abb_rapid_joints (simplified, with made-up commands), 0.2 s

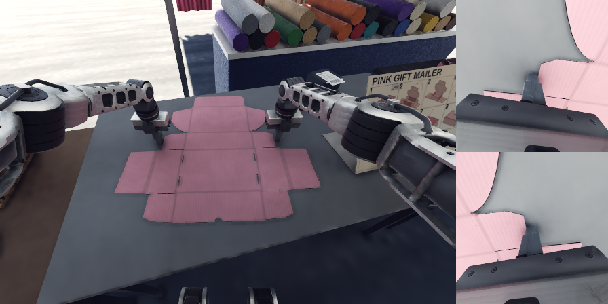R joints 72 8 -88 23 83 -73 11, 603 -187 12, 0 0 -100, 9 -100 0, 0. L joints 79 19 -115 35 108 -66 12, 590 258 12, 0 1 -100, -3 -100 -1, 0. Torso joints 424. Base. Head 0 50. Camera 116 0 513, 64 0 -77, 0 -100 0
T_ROB_R: MoveAbsJ [71.8,7.8,-88.1,23.0,83.4,-73.2,10.9], v10, fine, tool0;
T_ROB_R: g_MoveTo 0.0;
T_ROB_L: MoveAbsJ [79.2,19.0,-115.5,34.9,108.3,-65.6,12.4], v10, fine, tool0;
T_ROB_L: g_MoveTo 0.0;
Set_torso [423.9];
Set_base [0.0,0.0,0.0];
Set_head [0.1,50.1];

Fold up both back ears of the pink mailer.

T_ROB_R: MoveAbsJ [71.8,10.7,-88.5,29.4,82.5,-72.2,14.6], v150, fine, tool0;
T_ROB_L: MoveAbsJ [80.2,20.7,-116.0,39.3,107.3,-63.5,15.1], v100, fine, tool0;
